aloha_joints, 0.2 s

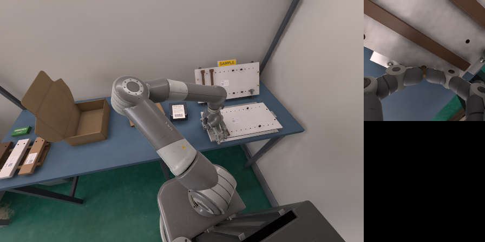R joints -33 61 -82 130 45 76 51, 378 -221 29, -8 -3 -100, -94 -32 9, 1, tips 0 -14 157, 30 96 176, 0 10 159, -30 96 176. Torso joints 735. Base. Head -23 53. Camera 9 128 746, 56 -24 -79, -39 -92 0
[-0.574, 1.072, -1.428, 2.262, 0.784, 1.332, 0.897, 0.01, 0.000, -0.014, 0.157, 0.030, 0.096, 0.176, 0.000, 0.010, 0.159, -0.030, 0.096, 0.176, 0.735, 0.000, 0.000, 0.000, -0.398, 0.919]

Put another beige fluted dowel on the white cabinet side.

[-0.574, 1.072, -1.428, 2.261, 0.784, 1.333, 0.898, 0.00, 0.000, -0.015, 0.157, 0.030, 0.095, 0.176, 0.000, 0.010, 0.160, -0.030, 0.095, 0.176, 0.735, 0.000, 0.000, 0.000, -0.396, 0.919]
